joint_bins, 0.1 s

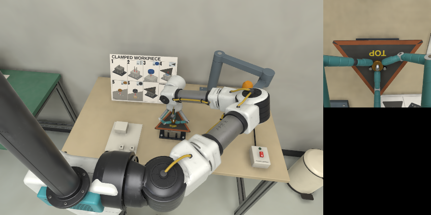R joints 92 46 -115 111 82 -68 8, 533 -199 78, 0 0 -100, 51 86 0, 23, tips 0 -17 167, 16 9 167, -16 10 168. Torso joints 477. Base. Camera -166 -232 1016, 65 9 -75, 13 -99 -1

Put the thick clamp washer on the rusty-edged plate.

130 129 129 131 130 125 130 39 128 127 128 128 128 128 128 128 128 128 128 128 128
